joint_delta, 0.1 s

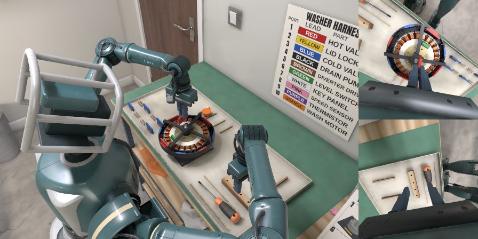R joints 128 53 -116 112 -67 86 -37, 407 -233 157, 0 1 -100, -100 -1 0, 46. L joints 120 35 -103 103 -65 90 -94, 422 123 185, -1 0 -100, -35 94 0, 5. Torso joints 335. Base. Camera 19 -561 878, 36 65 -67, 83 -55 -7

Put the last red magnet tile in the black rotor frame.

R500500500499501500499500 L482400520442509487428495 B500500500
